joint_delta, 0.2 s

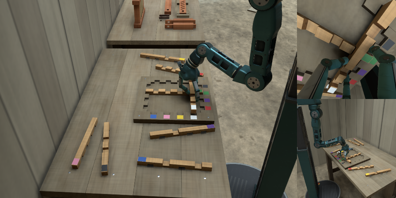R joints 15 -11 120 21 -78 146, 354 -39 37, -5 -1 -100, -93 -35 5, 73, tips 0 -3 149, 57 33 155, -57 33 154. Torso joints 761. Base. Camera 7 1119 890, 36 -72 -60, -91 -42 -4

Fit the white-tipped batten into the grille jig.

R500496479503524490485t500508495i495496501m505496501 B500500500
